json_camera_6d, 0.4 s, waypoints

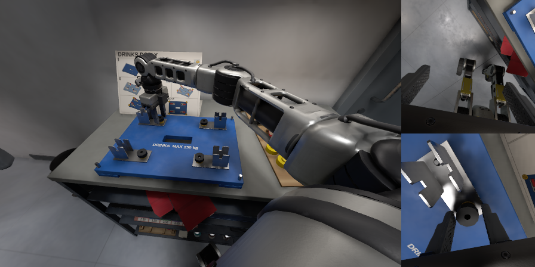R -174 -69 576, 0 74 67, 38 -62 69, 40. L -327 58 160, 0 74 67, 83 -37 42, 110. Base. Head -34 42. Camera 1257, 0 -74 -67
{"right": {"position": [-0.174, -0.069, 0.576], "rotation": [-0.925, -0.256, 0.282, 0.381, -0.617, 0.688], "gripper": 0.040}, "left": {"position": [-0.327, 0.058, 0.160], "rotation": [-0.559, -0.553, 0.617, 0.829, -0.374, 0.416], "gripper": 0.110}, "base": [0.000, 0.000, 0.000], "head": [-0.593, 0.731]}

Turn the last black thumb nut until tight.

{"right": {"position": [-0.174, -0.070, 0.575], "rotation": [-0.866, 0.332, -0.375, -0.501, -0.577, 0.645], "gripper": 0.040}, "left": {"position": [-0.327, 0.057, 0.159], "rotation": [-0.559, -0.554, 0.617, 0.829, -0.374, 0.416], "gripper": 0.110}, "base": [0.000, 0.000, 0.000], "head": [-0.593, 0.732]}
